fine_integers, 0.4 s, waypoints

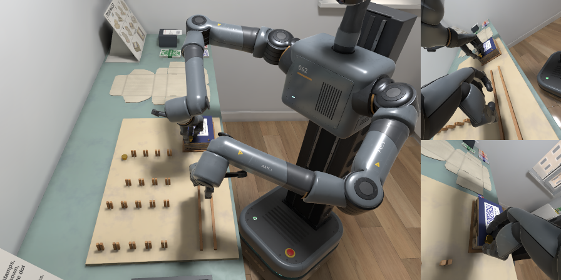R 432 -276 74, -1 0 -100, -88 -48 1, 25, tips 17 26 123, 25 68 125, 6 68 124, -13 40 67. L 538 -36 79, -2 0 -100, 36 93 -1, 12, tips 17 -26 107, 26 -67 109, 6 -44 74, -13 -40 67. Base. Camera 924 459 814, -48 -59 -65, -80 60 3
43185,-27608,7376,26973,-16068,-181,2490,1696,2624,12343,2541,6778,12467,560,6751,12435,-1309,4008,6660,53786,-3605,7869,-5720,-30679,83,1241,1672,-2623,10731,2577,-6668,10878,560,-4359,7440,-1311,-4022,6659,0,0,0

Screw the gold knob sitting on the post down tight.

43171,-27510,7352,29914,-9508,-39,1416,1696,3124,12343,2431,6172,12475,560,6138,12443,-1327,4003,6625,53754,-3654,7899,-5720,-30683,82,1242,1676,-2563,10735,2530,-6678,10873,560,-4360,7452,-1316,-4041,6626,3,-1,-4
